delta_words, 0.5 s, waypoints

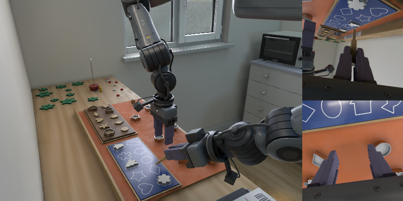R 32 433 698, 0 100 0, -50 0 87, 56. L 45 368 511, -67 49 56, -64 -1 -76, 11. Base. Camera 499, -1 39 92, 100 3 0

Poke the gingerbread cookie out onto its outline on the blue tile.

R right 140 down 9 near 64 ccw 21 L right 0 close 11 B500500500
